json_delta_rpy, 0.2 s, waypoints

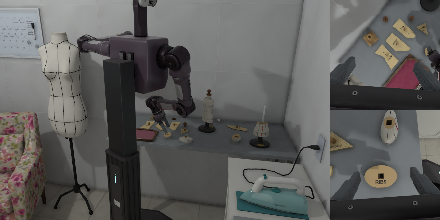R 325 52 75, 25 -43 -87, -86 -51 1, 92. L 400 334 392, 35 -15 -92, -43 -90 -1, 110. Base. Camera -967 -1040 816, 71 61 -34, 65 -76 0

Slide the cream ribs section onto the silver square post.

{"right": {"position": {"x": 5.2, "y": 14.6, "z": -9.7}, "rotation": {"roll": 1.0, "pitch": -0.1, "yaw": -2.0}}, "left": {"position": {"x": 0.4, "y": -0.3, "z": 0.0}, "rotation": {"roll": -0.4, "pitch": -0.3, "yaw": 0.1}}, "base": {"forward": 0.0, "left": -0.3, "turn_left": 0.0}}
